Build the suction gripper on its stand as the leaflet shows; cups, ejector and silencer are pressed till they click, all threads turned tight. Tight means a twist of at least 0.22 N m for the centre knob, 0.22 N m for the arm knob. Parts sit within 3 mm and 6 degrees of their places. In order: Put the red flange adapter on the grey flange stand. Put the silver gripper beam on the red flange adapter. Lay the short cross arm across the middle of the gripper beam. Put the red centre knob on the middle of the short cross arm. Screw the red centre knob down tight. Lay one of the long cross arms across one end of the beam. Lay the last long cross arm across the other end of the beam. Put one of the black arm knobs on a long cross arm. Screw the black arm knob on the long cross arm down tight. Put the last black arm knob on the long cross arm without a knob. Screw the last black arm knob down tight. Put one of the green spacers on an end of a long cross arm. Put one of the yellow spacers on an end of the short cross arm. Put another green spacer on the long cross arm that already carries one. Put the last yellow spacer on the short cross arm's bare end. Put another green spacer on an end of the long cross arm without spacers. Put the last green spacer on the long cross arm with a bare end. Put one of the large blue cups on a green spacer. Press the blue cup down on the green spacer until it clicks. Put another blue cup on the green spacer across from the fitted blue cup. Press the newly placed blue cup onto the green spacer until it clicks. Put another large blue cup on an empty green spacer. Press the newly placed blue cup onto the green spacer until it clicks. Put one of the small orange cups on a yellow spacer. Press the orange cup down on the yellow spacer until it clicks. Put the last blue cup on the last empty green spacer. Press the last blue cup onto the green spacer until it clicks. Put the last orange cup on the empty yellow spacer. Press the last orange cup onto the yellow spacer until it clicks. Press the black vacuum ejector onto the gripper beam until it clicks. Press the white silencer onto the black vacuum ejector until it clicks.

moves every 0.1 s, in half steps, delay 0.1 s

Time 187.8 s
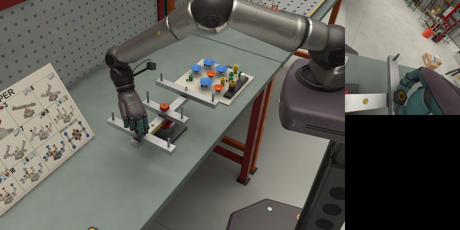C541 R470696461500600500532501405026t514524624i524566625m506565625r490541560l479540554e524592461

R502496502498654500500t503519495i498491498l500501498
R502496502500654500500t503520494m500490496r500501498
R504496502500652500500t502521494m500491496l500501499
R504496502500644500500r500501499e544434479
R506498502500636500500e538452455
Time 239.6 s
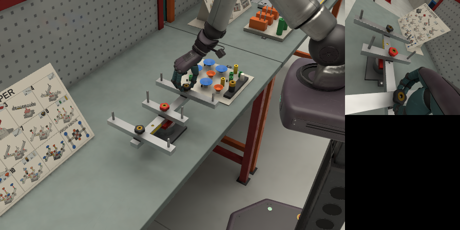C541 R510696519500600500404500473027t515523624i524566625m506565625r490542556l478541551e545566491

R506498498500636500500
R506498498500636500500e462506351
R506498498500638500500
R506500498502646498500
R506500498502652500500
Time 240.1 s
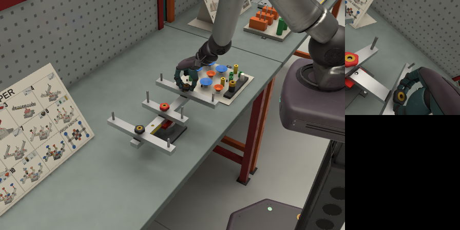C541 R510696519500600499421500561026t515524624i523566625m506565625r490542556l478541551e541564470

R502498496502656500500e464622264
R500498494502658502500
R498498494502658502500
R498498494502660500500m500494498r500501499
R498498496502660500500
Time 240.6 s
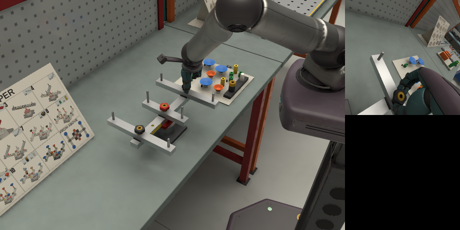C541 R511696519500600499503501600026t516523624i524566625m506564624r490542556l478541551e533584432

R498498496502660498500
R498498498500658498500
R500498498500648498500t503516496i499494498m499494498
R500498500498606498500t501504499i500498499m500498499
R502498500498560498500t500498500i500501500m500501500
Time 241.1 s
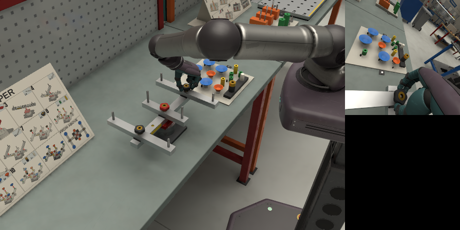C541 R511696518499600500593501536027t513525624i524567625m506567625r490543556l478541551e524603437

R502498500t500496500i500502500m501502500
Rt501494500i500504500m500505500r500500501
Rt502494500i500507500m500507500r500499502l501498503
Rt501497500r500498506l500498505
Rt501500500i500503500m500503500r500499504l500499504
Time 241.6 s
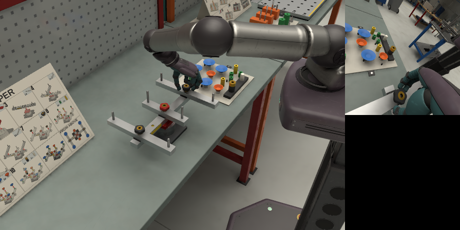C541 R511696518500600500599500510036t514520624i524570625m507571625r490543556l478541551e522604444

R502500502500490500500r500499506l500500502
R502500502500450500500r500499505l501500502
R504498502500404500500
R504498500500370500500r500500502
R504496500502354500500l500500502
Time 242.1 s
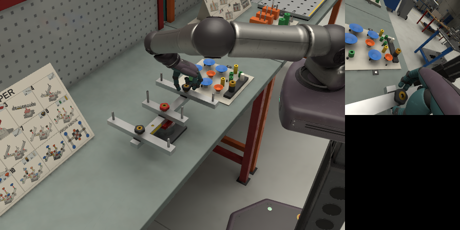C541 R510696518499600500597501523041t515519624i524575625m507575625r490540564l479539557e524603439

R504498500502348500500
R502498500502346500500l500500502
R504498500502344498500
R504498500504344500500
R504498500504344500500
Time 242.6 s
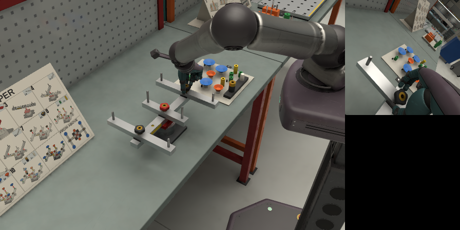C541 R511696519500600498526502597041t515519624i524575625m507575625r490540566l478539559e533588430

R502496498502346502500
R498494496502350504500e546396726
R495492492500356506500
R495492492498362506500
R497492492498368506500e562472679
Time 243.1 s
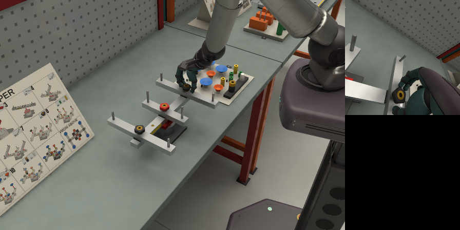C541 R511697520502600501431501572041t515519624i524575625m507575625r490540566l478539559e539565465

R498492496498374506500e564488659
R500494498498376504500e543504618
R502496500498378502500e518520580
R506498500498372500500
R508500499498364498500
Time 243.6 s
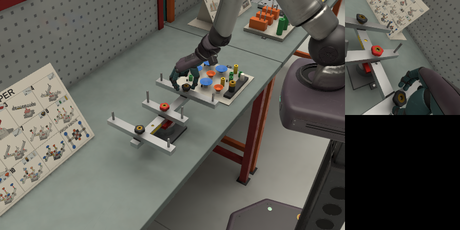C541 R509696518499600501400499503041t515519624i524575625m507575625r490540566l478539559e549563493

R512500501498388498500
R512502503498428498500
R512500503498464498500
hold
hold
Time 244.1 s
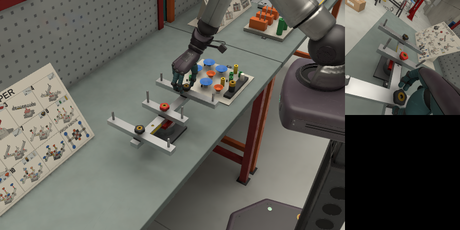C541 R510696518499600500424500435041t515518624i524575625m507575625r490540566l478539559e546569498

hold
R500500500500488500500
R498500500500476500500t500504500i500496500m500495500
R498500500500476500500
Rt500504500i500496500m500495500
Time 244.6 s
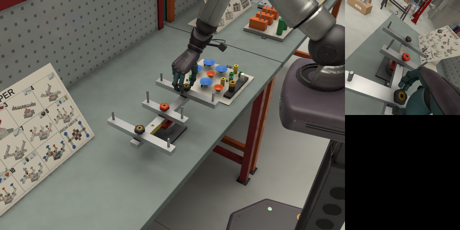C541 R510696518500600500429500430040t515519624i524574625m507574625r490540566l478539559e545570498

Rt500504500i500496500m500495500
Rm500495500
Rt500499500i500496500m500495500
Ri500496500m500498500
Rt500504499i500499500m500498499
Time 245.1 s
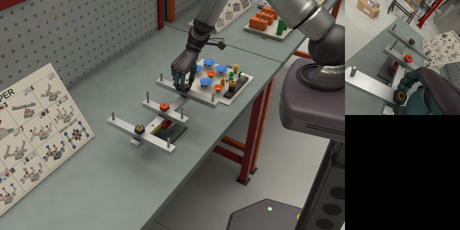C541 R510696519500600500434500425030t515523624i524568625m507567626r490540566l478539559e545571498

Rt501513498i499496499m499495498r500500498l501500498
Rt501521495i498493498m499491496r500500497
R502498500500508500500t502521494i498491497m499490496l501500497
R500498498500548500500t502521494i499489497m500489496r500500497
R500498498500594500500r500500497l500500498
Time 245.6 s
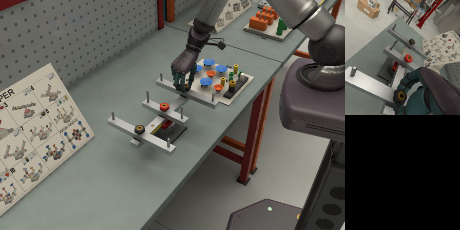C541 R510696519500600500433500425026t515525624i523567625m506566625r490540563l479539557e545571498

R500496500500622502500l500500498
R502498500500630500500i499491498r500500497l500500498
R504498498500630500500
R504498498498626498500t502523494i498493498m499492497r500501497l500501498e479480412
R504498498498624498500e457492378
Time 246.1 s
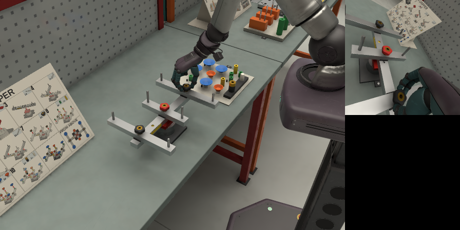C541 R510696519499600500402499479026t515523624i524565625m507563625r490540560l479540554e549564495

R504498498500626500500
R504498498502630500500r500501499l500501498
R506498500502636500500
R506498500502646500500
R504498498502654500500i499492498r499501499
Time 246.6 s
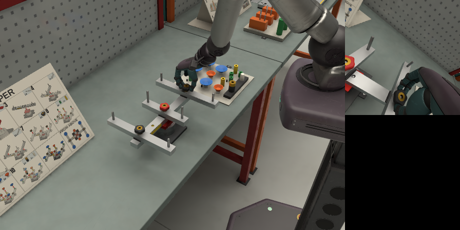C541 R510696519500600499420501560026t513523624i523565625m506564625r490541557l478541552e540564469

R500498496502660502500e465642259
R499496492502644502500t501514497i499495499m500495498
R496496494504600502500t500502500i500499500m500499500r501500500
Rt500498500i500502500m500501500r501499501
Rt501496500i500504500m500503500
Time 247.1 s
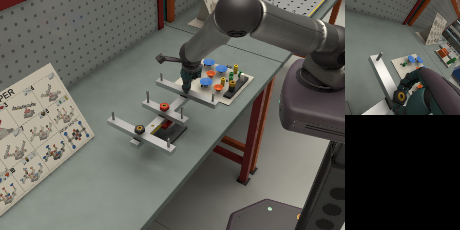C541 R511696519500600499513501599027t514523624i523566625m506565625r490542556l478541551e533585430

Rt502493500i500507500m500508499r500499502l500499501
R500498498t501495500i500507500m500509499r500498503
Rt500499500i500504500m500508500r499499506l501498505
Rm500503500
hold
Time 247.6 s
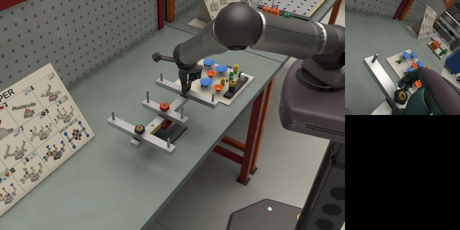C541 R510696518500600500523500597043t515517624i523574625m506575625r491540560l478540553e533589427

Rt500501500m500499500r500500502l500500502
Rr500500502l500500502
Rr500500502
Rr500500502l500500502
hold
Rl500500502
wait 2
R504500502
R504500504
hold
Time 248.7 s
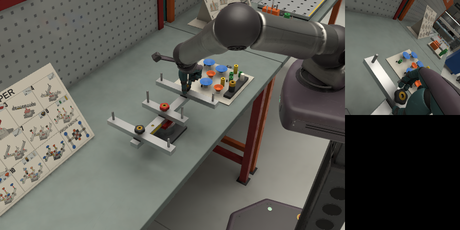C541 R510696518500600500523500597041t515519624i523574625m506575625r490540566l478539560e533589427

hold
hold
R504498500500488500500
R504498500500476500500
R506500500500468500500
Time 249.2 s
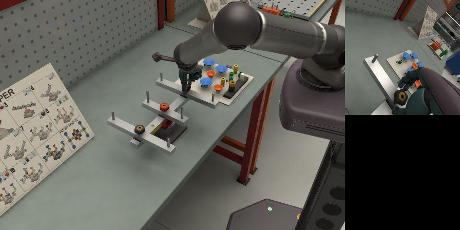C541 R510696519500600500520500598041t515519624i523574625m506575625r490540566l478539560e533589427

R506500500500466500500t500505500i500495500m500496500
R504500500500474502500
Rt500505500m500496500
Rt500504500i500495500m500496500
Rt500499500m500496500
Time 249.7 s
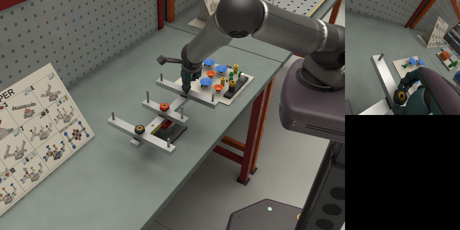C541 R511696519500600500503500600033t515523624i523570625m506571625r490540566l478539560e534583431

R504498502i501500500m500496500
Ri500501500m500496500
Rm500496500
Rm500495500
Rt501514497i499493498m500495498r500501499l501500499
Rt502523494i499488497m500491496r500500497l501500497
Rt501518496i499491498m500493497
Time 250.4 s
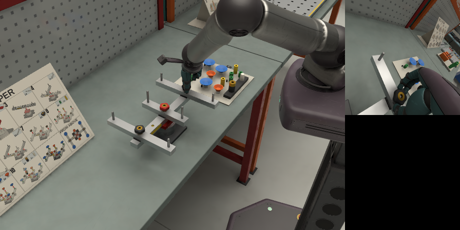C541 R511696519500600500502500600027t515524624i523567625m506565625r490540566l479539559e534583431

R502500500500502500500t502521495i499490498m500491496r500500497l501500497
R502500500500520500500t502524493i498488497m500489495r500500497l501500497
R502500500500540500500t503526491i498487496m500488494r500500497
R502500500500556500500m499488495r500500497l500500498
R502498502498562500500r500500497l500500498
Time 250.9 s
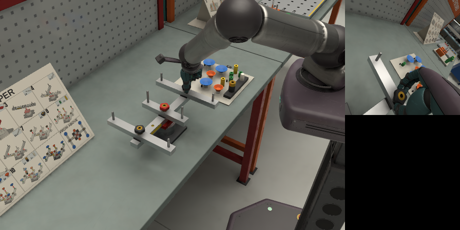C541 R511696518500600500514500599026t513525624i524567625m507566625r490540561l479539555e534585429

R504498502498566500500t505525492l500500498
R504498502500566500500t506529490i498486496m500485494r500501498l500501498
R504500500500568500500t507533488i498484495m500484493r500501498
R504498500500568500500t508536485i498483494m499482492
R504498500498568500500t510536485r500501499l500501499
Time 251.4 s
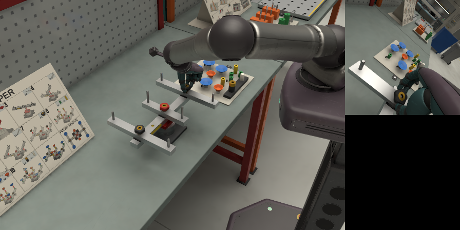C541 R511696518499600500555500584025t511526624i524566625m507566625r490540557l479540552e531596426

R504498500498564500500
R504498502500548500500t512536485r499501499l500501499
R504498502
hold
Rt515535485i496483494r500502499
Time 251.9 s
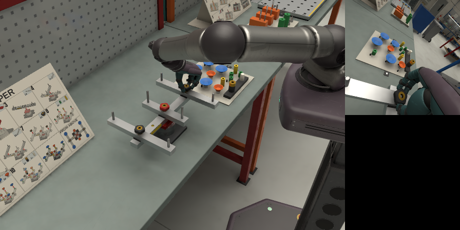C541 R511696518500600500579500561023t509527623i525565625m505565625r490541556l478541551e527601431

hold
hold
R504498502498516500500t516536485
R504498502498526500500
R504498502498526500500
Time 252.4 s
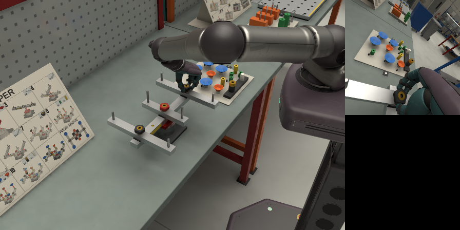C541 R511696518500600500581500559023t510527623i525565625m505564625r490543556l478541551e527601431

R504498502500518500500t516536484i495482493
hold
Rt517536484m501484493
hold
hold
R502498504500518500500t517537483
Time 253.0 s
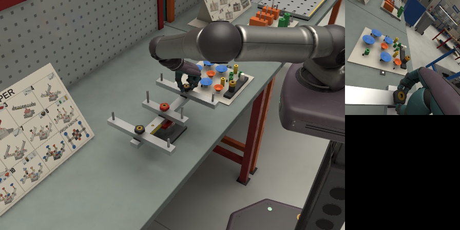C541 R511696518500600500587500550024t511526624i523566625m506564625r490543556l478541551e526602434

R502498504500530500500
R502498504500530500500
hold
Rt518537483
R502498504500506502500
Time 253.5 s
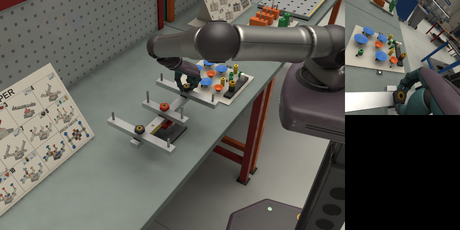C541 R511696518501600500592500539024t511526624i523566625m507564625r490543556l478541551e525603436

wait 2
Rt514529490i498485495m499488495
Rt506510498i499495499m499496499
Rt500499500i500501500m500501500
Rt500497500i499504500m500503500
Rt502496500i500506500m501505500
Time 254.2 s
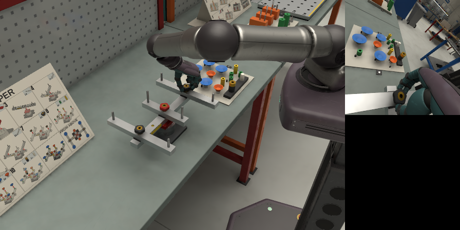C541 R511696518500600500593500537026t510524624i524567625m506565625r490543556l478541551e524603437

Rt504492500i500511500m500510500r500498504l500500503
Rt506493500i500506500m500509500l500499503
Rt504497500i500502500m500505500r500498507l501498506
Rm500501500r500500504l500499503
Rt500502500r500500502
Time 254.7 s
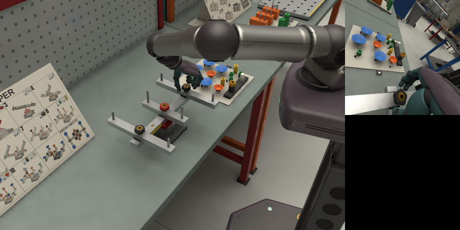C541 R511696518500600500593500537044t515516624i523576625m507576625r490541560l478540554e524603437

Rr500500502l500500502
hold
Rr500500502
Rr500500502l501500502
hold
R502494502
R504472502r500499501
R508448507
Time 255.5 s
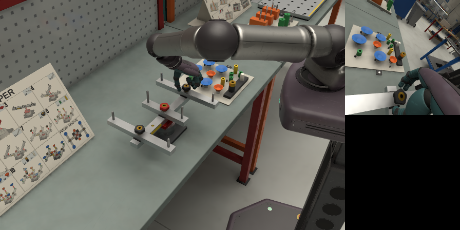C541 R511696518500600500593500537042t515518624i524575625m507575625r490541566l479540559e524603437

R526440522500496500500
R549450544500494500500t500504500i500496500m500495500e506470506
R573470566500490500500
R590490581500488500500i500496500
R599504590500486500500t500503500i500497500m500497500
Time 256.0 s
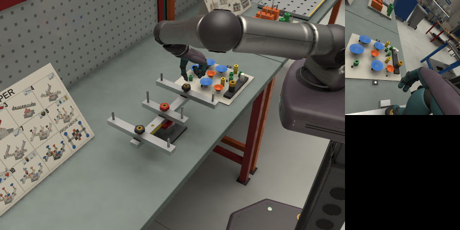C541 R518687525500600500592500540035t515521624i524572625m507571625r490540566l479540559e526597438

R603514594500486500500
R605522594500484500500t500503500
R605528592500484500500t500507499i500497500m500496499r500500499l500500499
R605532592502486500500t500501500i500499500m499500500r500501500l500499500
R603534590502486500500t501508499i500496499m500496499r500501499l500500499
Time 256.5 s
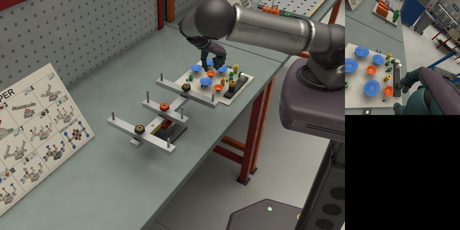C541 R536690542500600499588501548028t515525624i524569625m507568625r490540566l479540559e524595450

R601538592502486500500t500498501i500501500m500502501r500500501l500500501
R601540590500486500500
R601546590500486500500
R599550588502486500500
R598556586502486500500r500500499
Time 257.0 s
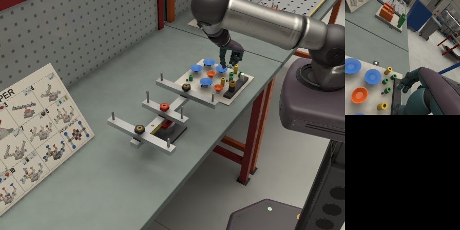C541 R555698560499600499583501556027t515526624i524568625m506569625r490540567l479539560e523596470

R590562581502486500500
R573568564
R553568546502492500500
R532550525
R517528511
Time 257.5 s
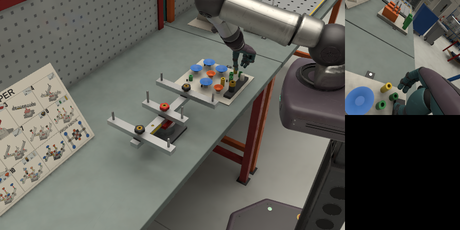C541 R572712575500600500577501563028t515525624i524569625m506569625r490540566l479539560e526601492

hold
R504502500500500500500
hold
hold
R502524498
R502544496t500505500i500497500m500495500
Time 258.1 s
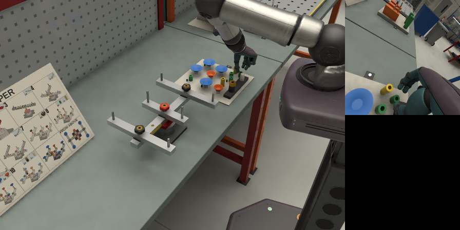C541 R573714576500600500577500564028t515525624i524569625m506569625r490540566l479539560e527604496

R502544496
Rt500505500i500496500m500494500
Rt500504500i500496500m500494500
Rt500504500m500494500
Rt500504500i500496500m500494500
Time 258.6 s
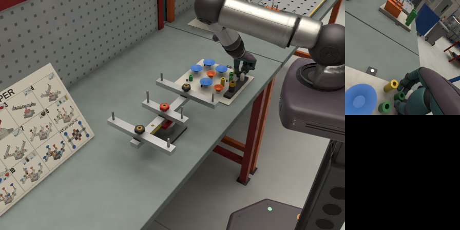C541 R573720576500600500577500564017t515531624i524564625m506562626r490540566l479539560e526608497

Rt500504500i500496500m500494499
Rt500499500i500496500m500499499
Rt500502499i500501500m500498499
Rt500507498i500499500m500497499r500500499l500500499
Rt501512497i499498499m499495498r500500497l501500497
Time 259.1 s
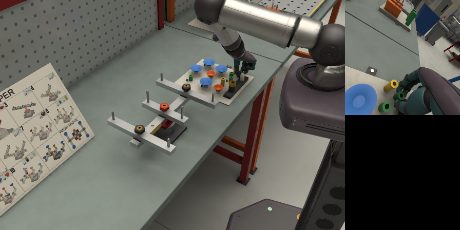C541 R573720576500600500577500564012t515532625i524560625m507558625r490540566l479539560e526608497

Ri499496499
Ri499495498m499494497r500500497
Rt500509497r500500497l501500498
Rt500507498m500495499l500500498
Ri499496499r500500497l500500498
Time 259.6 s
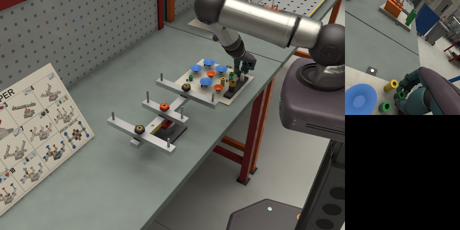C541 R573720575500600500577500564009t516535624i524561625m506557625r490540562l479539557e526608497

Rm500496499r500500497l500500498
Rl500501498
hold
Rt499508498i500496499m500496498r500501499l500501498
hold
R500500498
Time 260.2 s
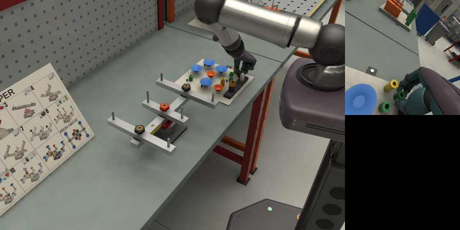C541 R573720575500600500577500564009t516534624i523561625m506556626r490540558l479540553e526608497

Rr499501499l500501499
hold
R500500498
Rr500502499
hold
hold
